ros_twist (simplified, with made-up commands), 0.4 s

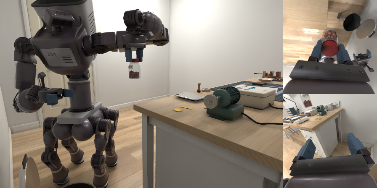R 524 179 823, 20 98 0, 98 -20 -1, 94. L 459 505 988, 0 0 -100, 64 -77 0, 44. Camera 1245 645 1005, -97 -13 -22, -13 99 -1

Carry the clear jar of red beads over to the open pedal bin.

right_twist: {linear: {x: 0.000, y: 0.000, z: 0.000}, angular: {x: 0.00, y: 0.00, z: 0.00}}
right_gripper: {position: 0.094}
left_twist: {linear: {x: 0.087, y: -0.243, z: -0.058}, angular: {x: 0.00, y: 0.00, z: -0.84}}
left_gripper: {position: 0.034}
